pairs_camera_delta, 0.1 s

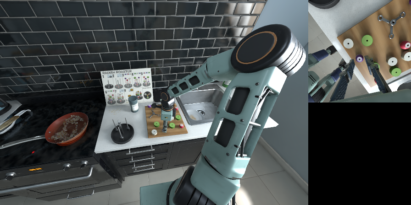R 72 164 724, 0 74 67, 14 -66 74, 40. Base. Camera 670, 0 -74 -67

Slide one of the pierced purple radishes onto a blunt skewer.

position x=-1 y=+13 z=+12 rotation rx=+0.1 ry=+0.0 rz=+0.0 | base forward=+0 left=+0 turn_left=+0.0
